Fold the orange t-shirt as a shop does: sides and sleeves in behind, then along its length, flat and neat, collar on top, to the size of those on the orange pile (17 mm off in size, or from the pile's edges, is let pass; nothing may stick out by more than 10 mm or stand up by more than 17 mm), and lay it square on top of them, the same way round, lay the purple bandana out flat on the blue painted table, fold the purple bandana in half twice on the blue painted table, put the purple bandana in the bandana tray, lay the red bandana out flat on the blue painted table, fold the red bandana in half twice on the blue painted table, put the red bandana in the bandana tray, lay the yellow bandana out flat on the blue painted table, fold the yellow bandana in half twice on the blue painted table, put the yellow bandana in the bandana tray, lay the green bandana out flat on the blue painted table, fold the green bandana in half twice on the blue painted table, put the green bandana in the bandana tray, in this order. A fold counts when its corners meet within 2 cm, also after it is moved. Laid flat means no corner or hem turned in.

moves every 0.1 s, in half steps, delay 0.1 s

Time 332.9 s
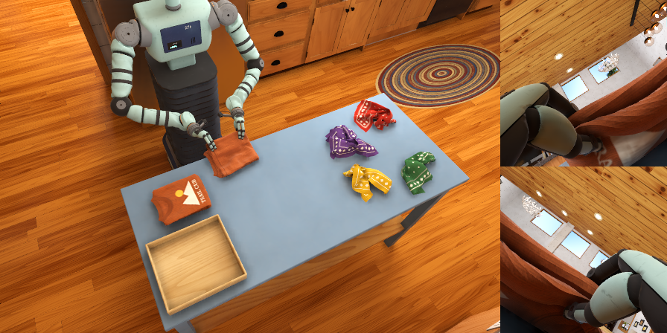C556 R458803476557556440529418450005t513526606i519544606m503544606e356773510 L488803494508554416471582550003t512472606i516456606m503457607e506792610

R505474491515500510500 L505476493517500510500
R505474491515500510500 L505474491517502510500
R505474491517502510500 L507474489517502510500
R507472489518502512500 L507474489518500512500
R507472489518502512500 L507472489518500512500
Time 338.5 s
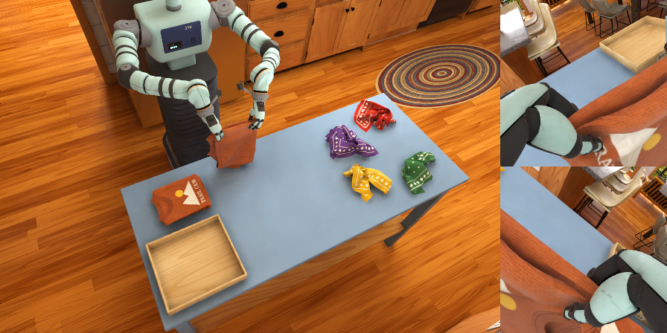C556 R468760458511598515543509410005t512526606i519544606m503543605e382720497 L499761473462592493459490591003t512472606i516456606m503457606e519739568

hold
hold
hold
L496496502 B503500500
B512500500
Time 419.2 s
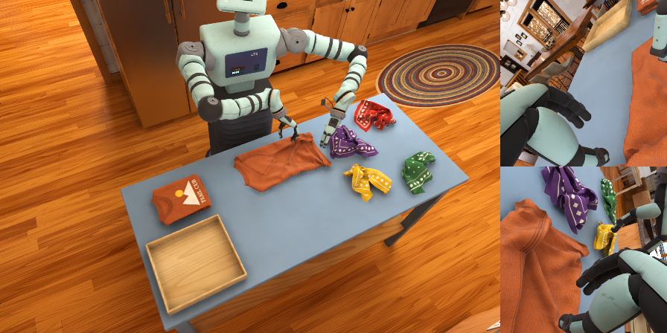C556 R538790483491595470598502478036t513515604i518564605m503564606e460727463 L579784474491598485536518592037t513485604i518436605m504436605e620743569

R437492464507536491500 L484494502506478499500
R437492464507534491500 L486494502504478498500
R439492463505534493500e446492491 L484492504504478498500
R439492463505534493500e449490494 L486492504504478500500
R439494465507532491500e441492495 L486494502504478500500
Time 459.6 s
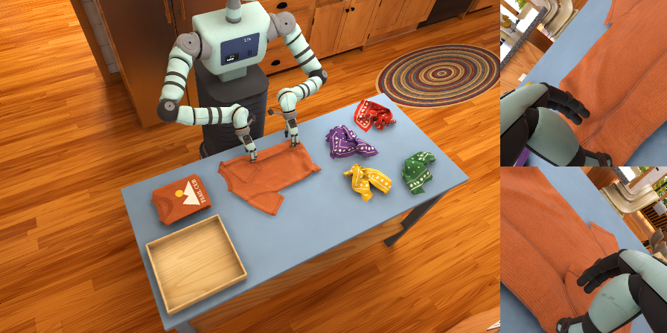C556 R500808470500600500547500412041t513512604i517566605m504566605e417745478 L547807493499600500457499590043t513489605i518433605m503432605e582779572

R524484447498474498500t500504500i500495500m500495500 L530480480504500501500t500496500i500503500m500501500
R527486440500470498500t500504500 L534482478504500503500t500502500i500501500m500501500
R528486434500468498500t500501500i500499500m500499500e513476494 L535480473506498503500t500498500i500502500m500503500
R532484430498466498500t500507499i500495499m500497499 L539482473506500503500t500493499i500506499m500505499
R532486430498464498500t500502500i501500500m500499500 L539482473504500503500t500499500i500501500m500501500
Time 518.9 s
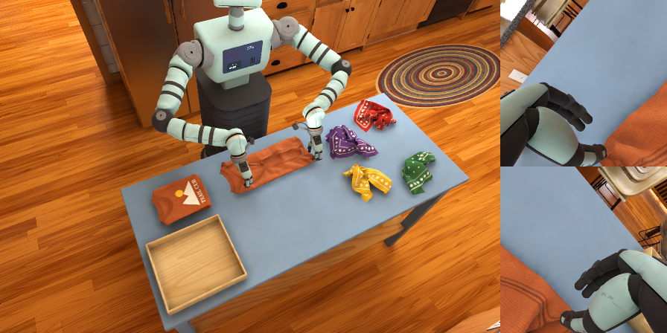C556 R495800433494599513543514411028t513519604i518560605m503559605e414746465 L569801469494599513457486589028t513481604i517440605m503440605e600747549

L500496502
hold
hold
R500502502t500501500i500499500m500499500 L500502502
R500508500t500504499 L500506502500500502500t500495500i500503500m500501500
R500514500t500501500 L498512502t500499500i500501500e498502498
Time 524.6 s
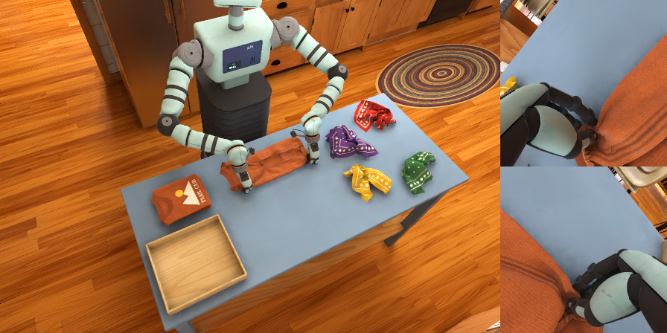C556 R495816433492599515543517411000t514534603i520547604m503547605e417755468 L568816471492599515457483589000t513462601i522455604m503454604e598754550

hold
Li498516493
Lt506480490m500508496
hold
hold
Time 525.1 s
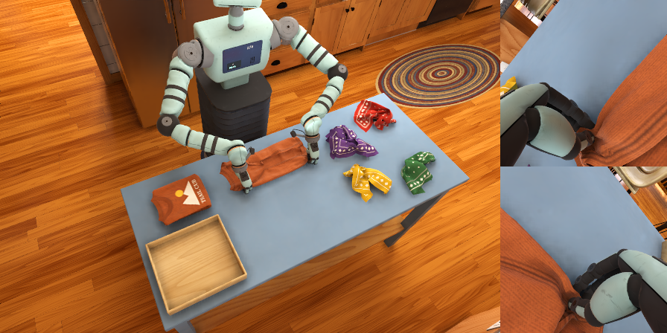C556 R495816433492599515543517411000t514534603i520547604m503547605e417755468 L568816471492599515457483589000t510462601i517454605m503453605e598754550

Li499516492
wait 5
R499498504 L499496504
R497492508500500498500 L497490506
R495482511498500498500 L495480511498500498500
R492472513496500499500t502523489 L494472515496500499500
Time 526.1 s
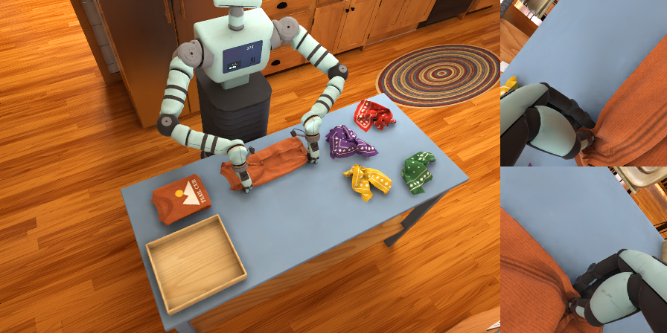C556 R495816434493599515543517411000t514534603i520547604m503546605e417755468 L568816472492599515457483589000t510462602i518454605m502453605e598754550

R490466517496500497500 L492466517496502499500
R490462519496500497500 L492462519496502497500
R490460519496500499500i496484493 L492460519496500497500
R492460517496500499500m501491496 L492460517496500499500
R492460519496500499500 L492458519496500499500
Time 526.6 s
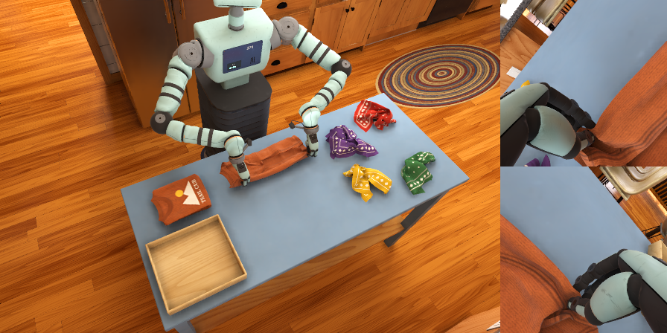C556 R492807438495599511543512411000t514535603i519548605m503546605e411751468 L566807476495599511457488590000t510462602i518454605m502453605e601750553

R488456520496500499500 L493456521496500497500
R489452524496500497500t503523488i502483492m500493496 L491452521496500497500
R489448526496500497500 L489448522496500499500
R487446524496500499500 L489446524496500499500
R487444526496500499500i495485493 L489444526496500499500
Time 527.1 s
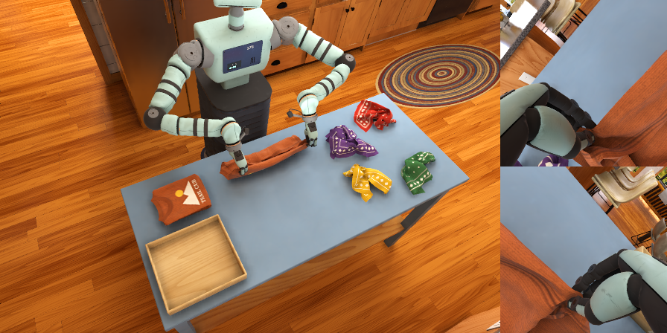C556 R490795443498600506543506410000t514536603i522546604m504544604e406745468 L564795481497600506457493590000t510462602i518454605m502453605e605744556

R487440528496500499500i493488494m500492496 L489442526496500499500
R487440526496500499500i494487494 L489440526496500497500
R487440526496500499500i497485493 L491440523
R487442526498500498500 L491440523498500498500
R489442522498500498500 L491442521
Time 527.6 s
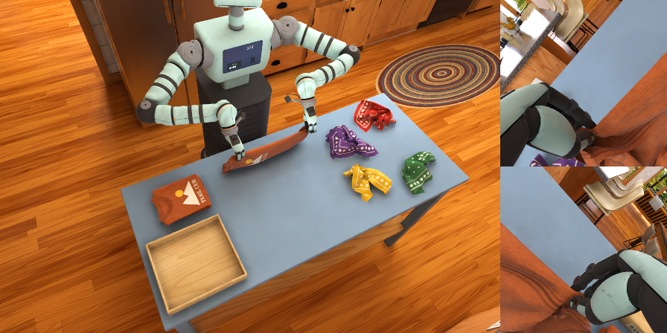C556 R487781449499600502543502410000t513536603i521545604m503544604e401736468 L562781487499600502457498590000t510462602i518454605m502453605e607735558

R490444519t503522489 L492444519
R490444519 L492444517500500500500
R492442517 L494444515
R492438517 L494440515
R492436517t504522488i497484492 L494436517
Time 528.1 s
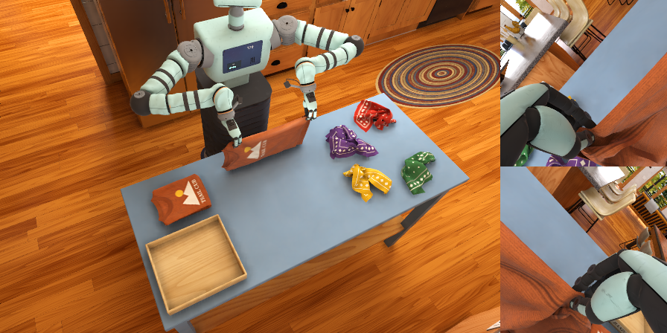C556 R484764455501600500543500410000t512537603i520546605m503544604e399725468 L559764492500600500457499590000t510462602i518454605m502453605e608724559

R492436517 L492434517
R492434517 L494434515
R492434517 L494436515
R492436515 L494436515
R492438513 L494438513
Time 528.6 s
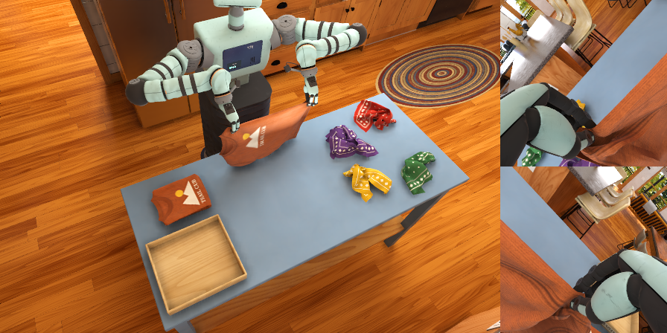C556 R482747459500600500543500410000t512537603i518546605m503544604e398713470 L558747496500600501457499590000t510462602i518454605m502453605e608711561

R494442513 L496442513
R494448513 L496448513
R494452513 L495452511
R495458511 L497458508
R497466508 L497466508
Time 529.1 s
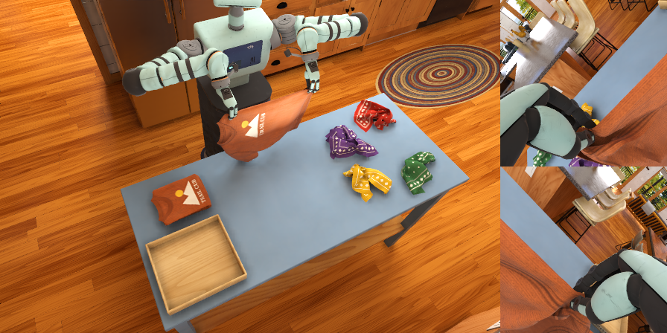C556 R480732462500600500543500410000t512537603i518546605m503544604e397704473 L556732499500600501457499590000t510462602i518454605m502453605e606701564

R497476506 L499476506
R499484504 L499484504
hold
hold
hold
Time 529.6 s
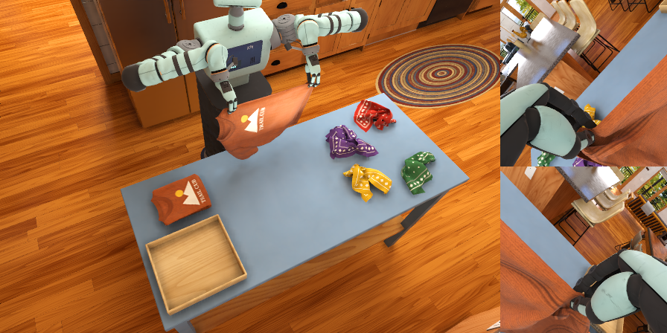C556 R479727463500600501543500410000t512537603i518546605m503544604e397701473 L556727500500600501457499590000t510462602i518454605m502453605e605697565

R498496502
hold
hold
hold
hold
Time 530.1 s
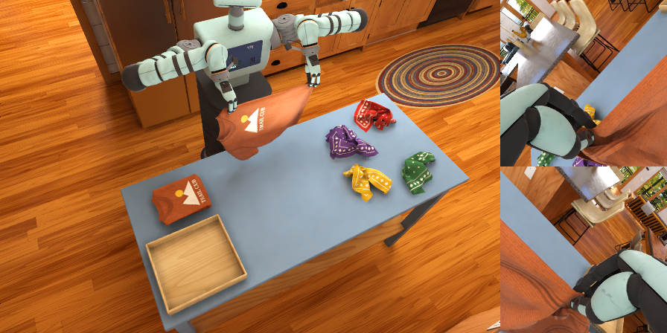C556 R479727463500600501543500410000t512537603i518546605m503544604e397701474 L556727500500600501457499590000t510462602i518454605m502453605e605697565

hold
hold
hold
hold
hold
R497490508 L497490510498498500500
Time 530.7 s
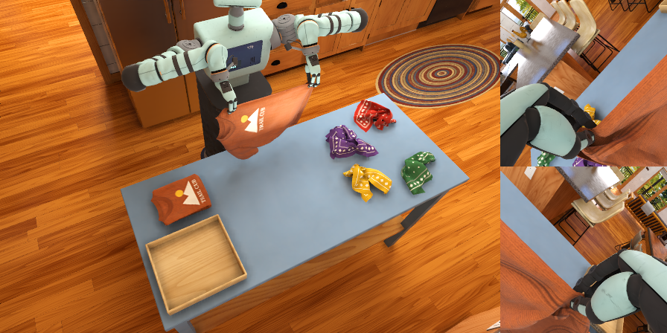C556 R479727463500600501543500410000t512537603i518546605m503544604e397701474 L556727500500600501457499590000t510462602i518454605m502453605e605697565

R496484513498498500500 L496486517
R492488519 L493490521e498498502
R489494524 L489496524
R487498528 L485500528
R486500530 L486500530
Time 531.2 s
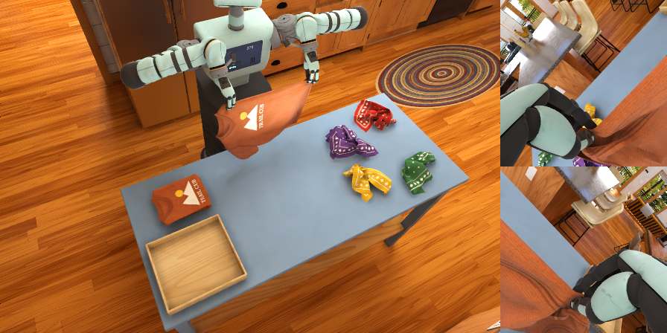C556 R478725467500600499544499410000t512537603i518546605m503544604e396700475 L554725503500600500456500590000t510462602i518454605m502453605e605696566

R484502532 L486500532
R484502532 L484502532
R486502530 L486502530
R489502526 L489502526
R490504519 L492504519
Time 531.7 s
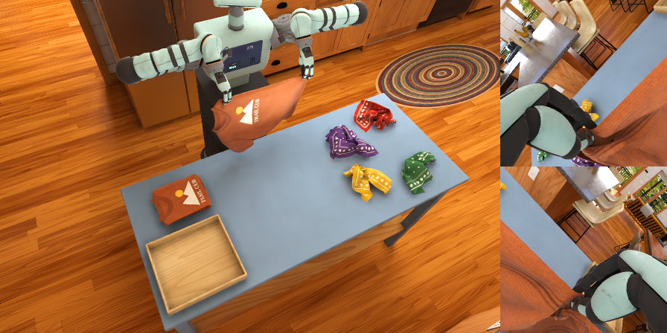C556 R474726474500600499544499410000t512537603i518546605m503544604e392698478 L550727511500600500456500590000t510462602i518454605m502453605e605693570

R494506513 L496506513
R499508506 L499510504
R502514500 L500514498
R505522493 L503520494
R505526489 L505526491
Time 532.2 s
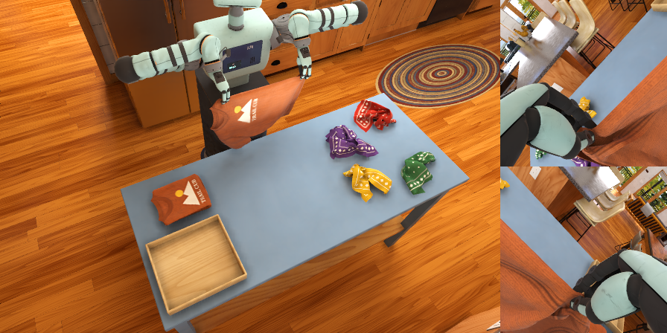C556 R473729477500600500544500410000t512537603i518546605m503544604e391698479 L549730514500600500456500590000t510462602i518454605m502453605e605693570

R506528487 L506530487
R508530485 L508530485
R510530481e508530483 L510530481
R511530476 L511530476
R514532470 L515532472e508540483
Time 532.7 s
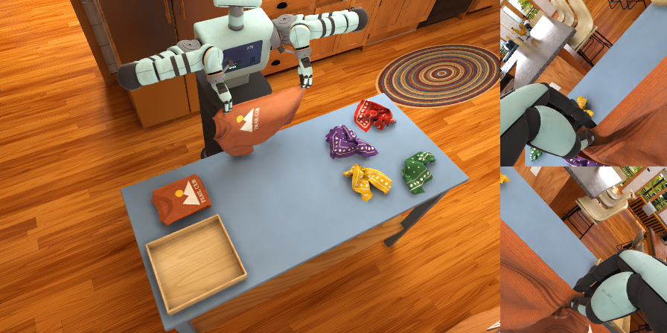C556 R475738472500600500544500410000t512537603i518546605m503544604e392704476 L552738509500600500456500590000t510462602i518454605m502453605e606699567

R516534466 L518534466e508546481
R520534463 L521534461
R521534461 L521534461
R519534461 L519534461
R517534462 L520534463498500498500
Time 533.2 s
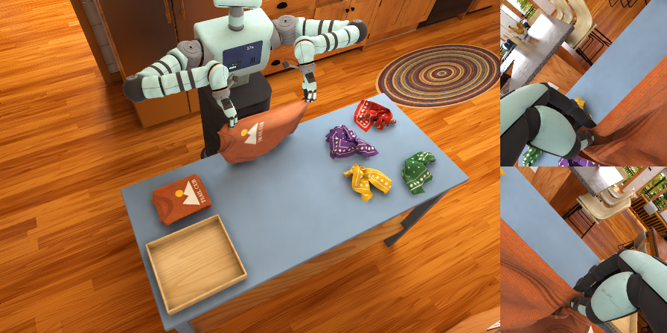C556 R480748462500600500544500410000t512537603i518546605m503544604e396713471 L557748499499600501456499590000t510462602i518454605m502453605e608710563

R518534464 L518534464
R518534466 L518534466
R518534466 L518534466
R518534466 L518534466
R516534466 L516534466
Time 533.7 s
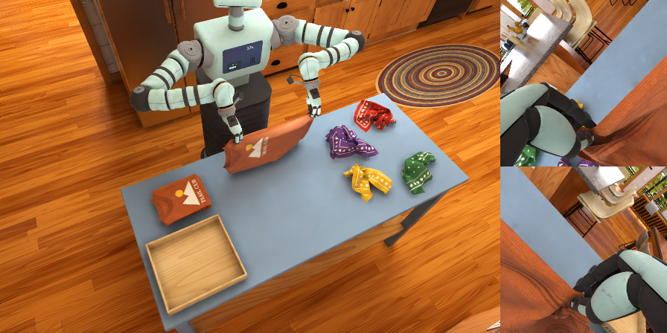C556 R486759451500600500544500410000t512537603i518546605m503544604e400722468 L562759488500600500456500590000t510462602i518454605m502453605e608720559

R516534466 L518534466
R518532466 L518534466
R518532466 L516534466
R516534466 L516534466
R516534466 L516534466
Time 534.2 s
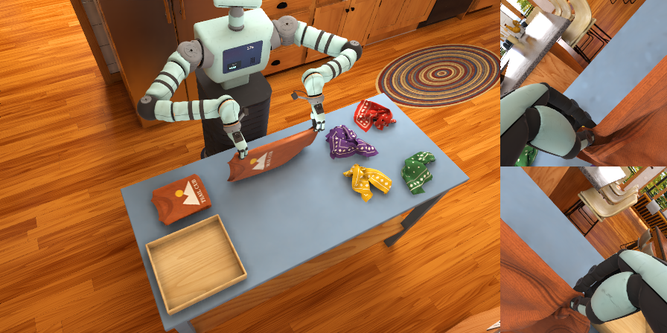C556 R491769440500600500544500410000t512537603i518546605m503544604e405730465 L567769477500600500456500590000t510462602i518454605m502453605e606729555

R516534468 L518534468
R516534468 L518534468
R518534466500500500500 L516534466
R518536466 L516536466500500500500
R518536466500500500500 L518536466
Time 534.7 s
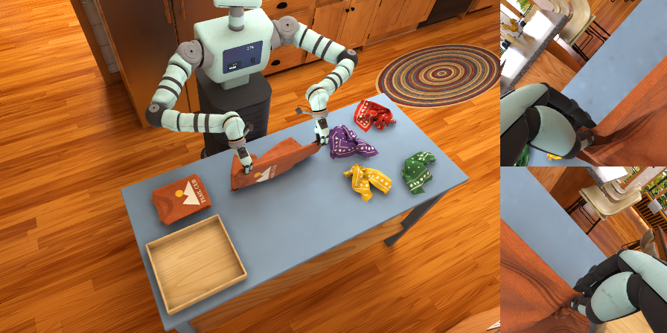C556 R495779431500600500544500410000t512537603i518546605m503544604e411738464 L572779468500600500456500590000t510462602i518454605m502453605e604737551

R518536466 L518536466500500502500
R516536466502502502500 L518536466502500502500
R516536466 L516534466502500502500
R516534468502500502500 L516534468502500502500
R514532470504500501500 L516534470502500502500
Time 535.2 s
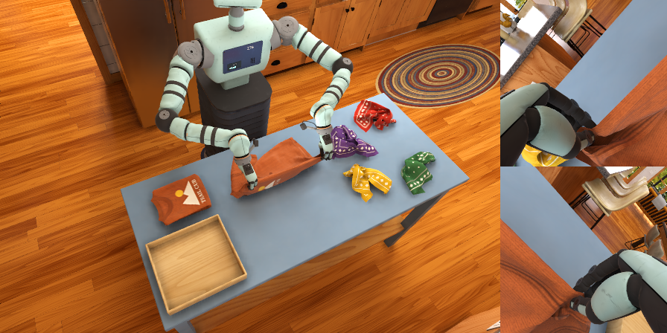C556 R500791420498600503543503410000t512537603i518546605m503544604e419744464 L577791457498600503456497590000t510462602i518454605m502453605e599743545

R515530472504500501500 L515532472504500501500
R515530474502500502500 L513530472
R513530474502500502500 L511528474502500502500
R511528474504500501500 L511528476504500501500
R511528476504500501500 L513528476504500501500
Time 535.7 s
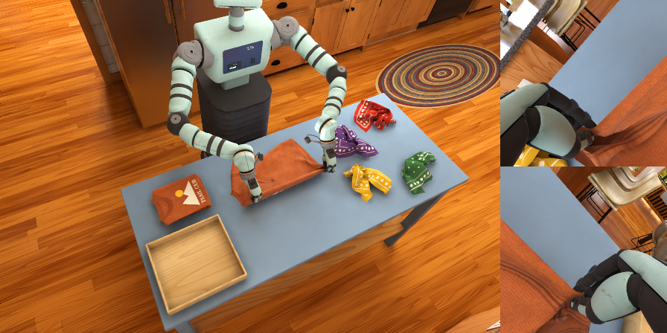C556 R505801412496600507543508410000t512537603i518546605m503544604e429749464 L581801448496600507457492590000t510462602i518454605m502453605e592747538

R513530476504500501500 L513530476504500501500
R511530476504500503500 L511530478504500503500
R509528479504500503500 L511526478504500503500
R510522483504500501500 L510522483504500501500
R508518487504500501500 L506518487504500501500
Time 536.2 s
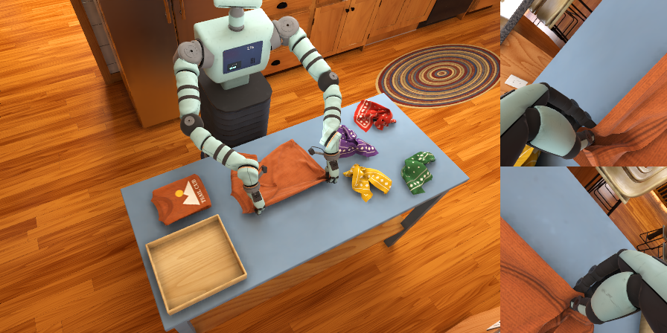C556 R508810404493599513543515411000t512537603i518546605m503544604e442751465 L585810441493599513457486589000t510462602i518454605m502453605e582750530

R505512491 L503512492
R502506498500500502500 L501506496502500500500
L500500500
hold
hold
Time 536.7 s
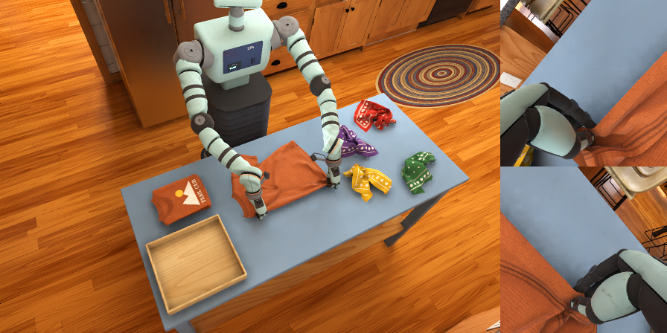C556 R509814402492598516543517412000t512537603i518546605m503544604e451751467 L586814438492598516457482589000t510462602i518454605m502453605e573750525

hold
R498496502
L499496506
L499496508
hold
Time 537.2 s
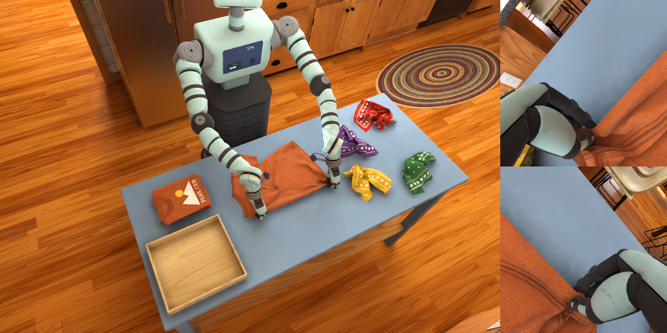C556 R509814401492598515543517411000t512537603i518546605m503544604e451751467 L586814438492598516457483589000t510462602i518454605m502453605e574750525

hold
hold
R499496504t504519490i499486493m501494497 Lt505483492i499514494m501506497
R500496502498500498500t502504497i499497498m501503500 L498496502498500498500t504498499i500502498m501498499
R500496500t501487501i499511500m501512501 Lt503515502i500489500m501488500
R500498500498500498500t500480502i499515501m500516501 L500496502496500499500t502521503i499484501
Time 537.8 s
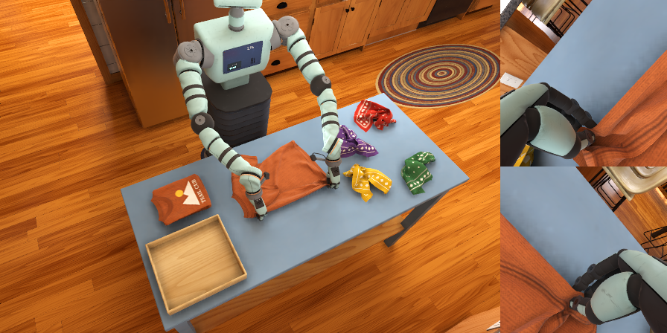C556 R510814401493599515543517411000t513537603i520546605m503545604e451751467 L586814438493599515457483589000t510462602i518454605m503453605e574750525

R502498500496500499500t500478502i499516501m500515501 L502496500496500499500t502523503i499483501m501487501
R502498498496500499500t500487501i500509500 L502498498496500499500t500513502i500491501m500493501
R500496498496500497500t500495500i499503500m500503500 L502498498494500497500t500505500
R500496498494502497500 L500498500494500497500i500501500
R500498500494502497500t500501500i500499500 L500496500496500499500t500499500
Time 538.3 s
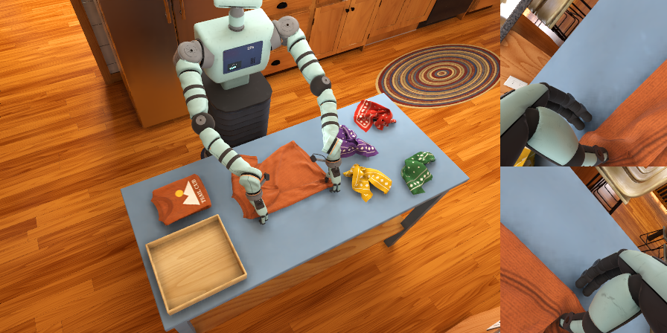C556 R510814399495599511543512411034t513516604i518563605m503562605e452752468 L587814436495599510457488589033t513484605i518437606m503438605e574751525

R500498502494500497500 L500496500496500499500
R500496500 L500496502494500497500
R500496502496500499500 L500496504494500497500
R500490504496500497500 L499492504496500499500
R499484504496500497500 L499486506496500499500
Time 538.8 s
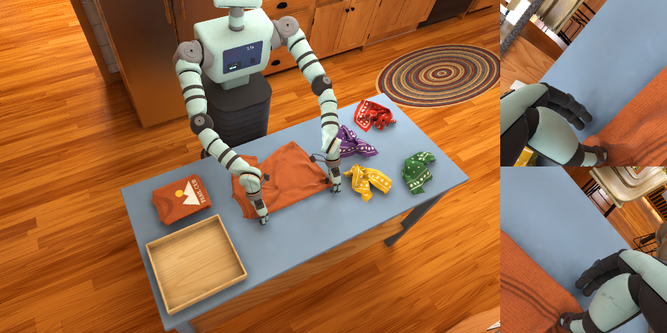C556 R511815398497600506543507410032t513517604i518562605m504562605e450752467 L587814435497600506457494590032t513483605i518438606m503438605e576751527

R497478504496500499500 L499478506496500499500
R497472504496500499500 L499470504496500499500
R497466504496500499500 L497464504496500497500
R499464504496500497500 L499464504496500497500
R499464504496500497500 L499466504496500499500
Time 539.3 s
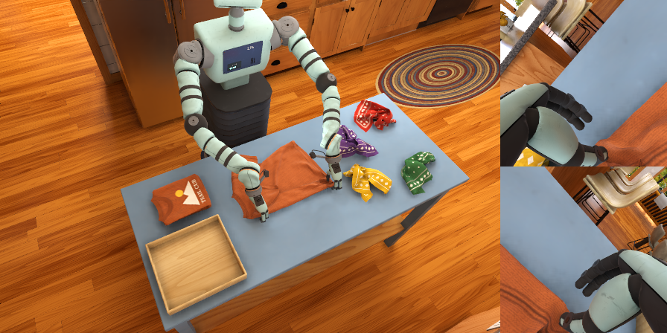C556 R511808398499600502543502410032t513517604i518562605m504562605e445751466 L587808436499600502457498590032t513483605i518438606m503438605e581750529

R499468506496500499500 L499468506496500499500
R496470513496500499500 L494472513496500499500
R491472525496500499500 L489474522496500499500
R483474542496500499500e453492496 L482472534496500499500
R479472557496500497500 L476472547496500499500
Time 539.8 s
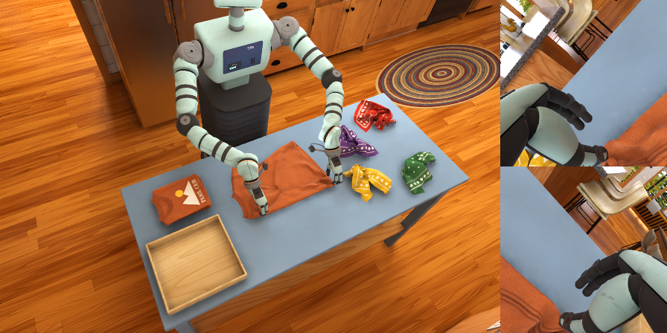C556 R510801402501600498543498410032t513517604i518562605m504562605e437749464 L586801439501600498456503590032t513483605i518438606m503438605e587748533

R474472570 L471474558496500499500e539492537
R473476578498500498500 L469474562
R474476580496500499500 L468476564498500498500
R473478578 L467480562498500498500
R475482572500500500500 L471482558498500500500
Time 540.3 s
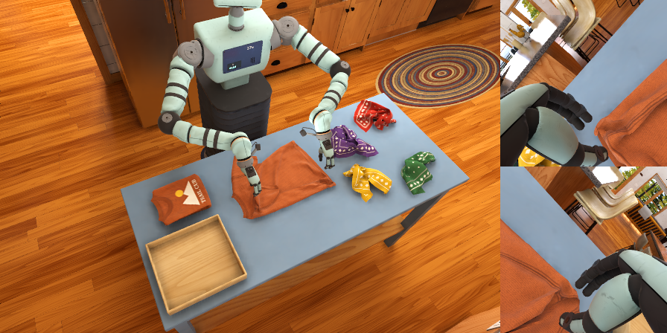C556 R503794421503600493543492410032t513517604i518562605m504562605e420748465 L578794454504600493456508590032t513483605i518438606m503438605e598746545

R477484561500500498500 L474484552498500500500
R484488546 L480488537
R490492531500500500500 L487492524
R496496515 L494496513
R499498504
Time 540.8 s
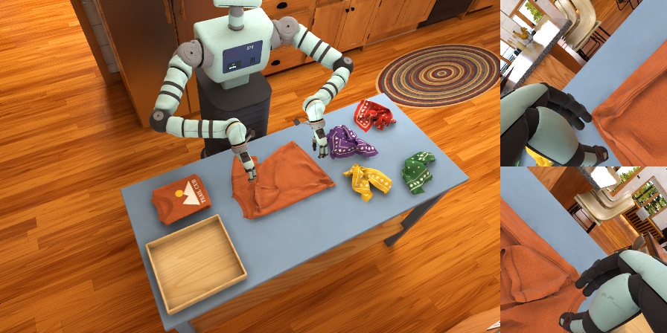C556 R498791434505600492543491410032t513517604i518562605m504562605e412748466 L572791464504600492456509590032t513483605i518438606m503438605e602746552

hold
hold
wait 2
L500496500
L500498498
hold
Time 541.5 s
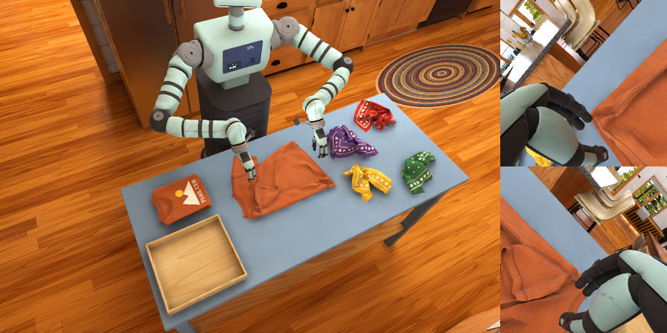C556 R498791434504600492543491410032t513517604i518562605m504562605e411748466 L572791464503600492456509590032t513483605i518438606m503438605e602746552

hold
hold
R499498504t500494500i500506500m500506500 L495498509t500497500i500502500m500501500
R497500508500502502500t500488500i500512500m500512500 L490500515t501491498i500506499m500503499
R495504511500506502500t500483500i500517500m500517500 L485504524498500498500t500497500i500502500m500501500
R494506513502508500500t500481500i500518500m500518500 L478506533t500491498i500506499m500504499
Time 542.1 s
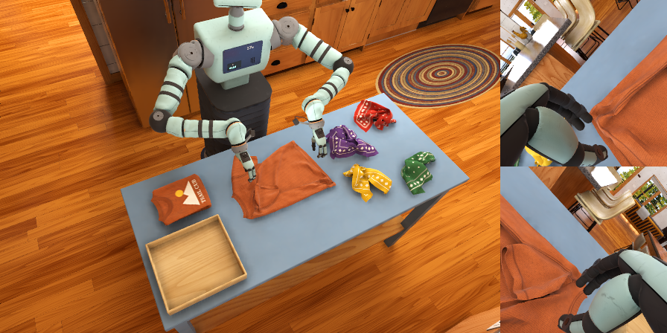C556 R498792435504600493542492410041t513513604i518566605m503567605e412748467 L571792465504600492456509590028t513481605i518440605m503439605e602746552

R492508517502508500500t500484500i500515500m500518500 L471510542t499502500i500499500m500501500
R492512519502510502500t500488499 L467514546e504508514
R493516521504512501500i500506499 L466516551500502500500
R491516523504512501500t500497499 L463516555498502498500
R489518524504512501500e506506499 L463518555
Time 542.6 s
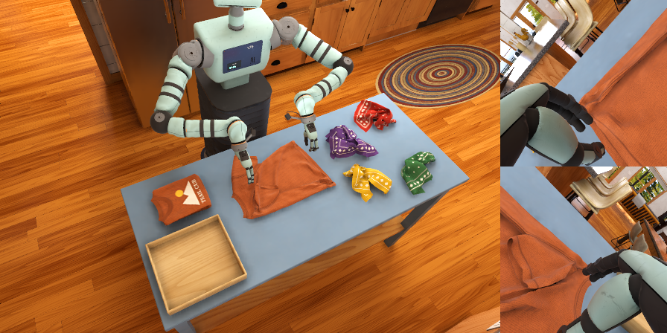C556 R496796439503600495534494406081t513491604i518588605m503589605e412750467 L564796476504599491457510590025t512479604i518442605m503441605e603749557

R491518523504512501500 L463520555
R491518521504510501500 L462522553
R490520519502510504500 L466520549500500500500
R492520517502510502500 L471520544e493522509
R494518515502508500500 L474520537500500498500e493520507
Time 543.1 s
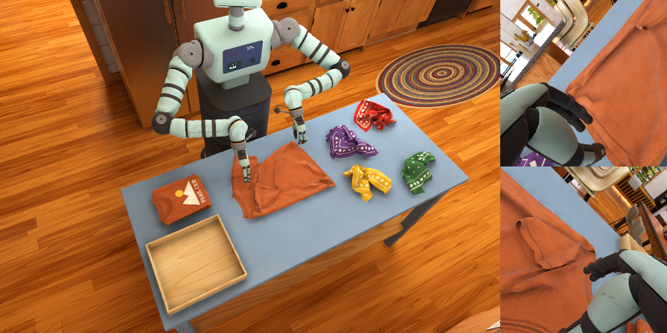C556 R494802445500600498524498403081t513489603i518589604m503590605e413753468 L554802491505599489457512590026t512479604i518441605m503441605e602757561

R496518513502506502500 L481518527
R497518508 L488518516500500500500
R499520504 L495520509
R498520502 L499520504
R498520502 L500520502
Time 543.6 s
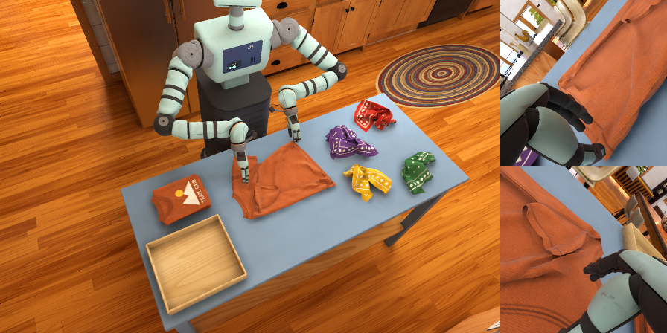C556 R493808447499600500519500402081t513489603i518589604m503590605e413757469 L550808497506599489457512590026t512479604i518441605m503441605e601762563

R500520502 L500522500
R500520502 L498522500
R498520502 L498518502
R498514500 L500512502
R500506500 L500508502
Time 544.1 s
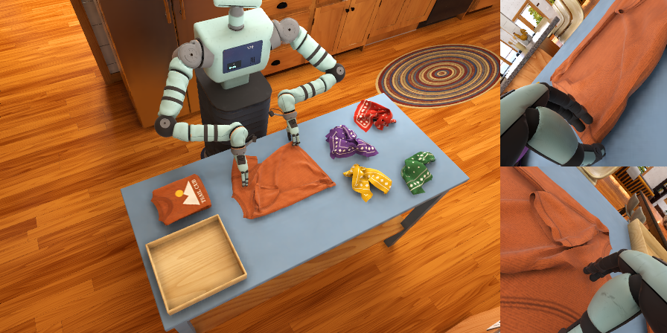C556 R493814447499600500519500402081t513489603i518589604m503590605e414760471 L550814497506599489457512590026t512479604i518441605m503441605e599765564

R500500502
hold
R498498502
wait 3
R500498502 L500498502
R500500502 L500500502
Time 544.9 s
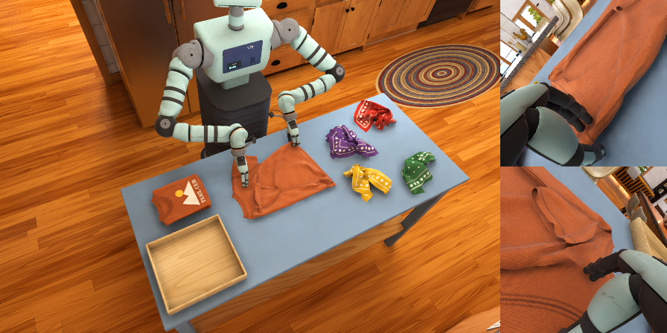C556 R492816447499600500519500402081t513489603i518589604m503590605e414761471 L550816497506599489457512590026t512479604i518441605m503441605e599766564

R500502502
R498502502 L500502500
R498502502
R500502502 Lt501501501
R500502500m500499500
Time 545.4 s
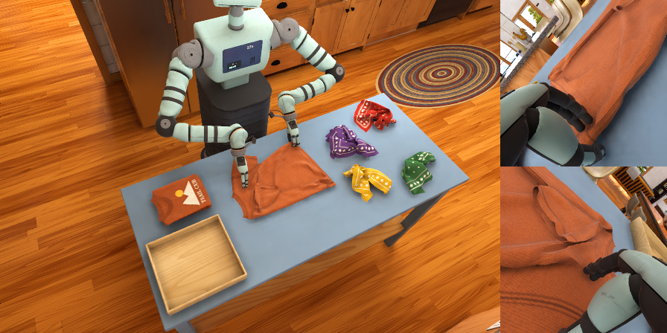C556 R492816447499600499519499402081t513489603i518589604m504591605e414761471 L550816497506599489457512590026t512479604i518441605m503441605e599765564

R500502500
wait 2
Rm500499501 Lt501499500
L500504500t501494499i500503500m500501500
L502502498t501487497i500508498m500504499
L501502496t503478493i500513496m500507498
R500504500 L501500496t502480493i500512496m500507498
Rt501501500m500498500 L502498498t502481492i499512496m500508498
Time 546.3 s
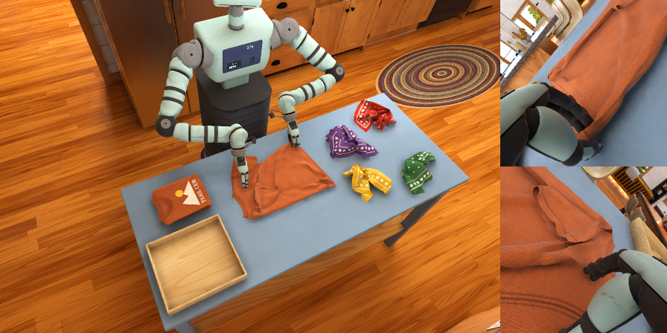C556 R493816447499600499519499402081t513489603i518589604m503590605e414761471 L550816496505599489457512590010t513469602i518448603m503444604e599765564

R498502502 L502498498i499510497
L501500496i499511496m500505499
Rm500499501 Lt502486494i500513496m500505499
L500498496t502485493i500513495
Rt500501500 L501500496i500514495m501505499
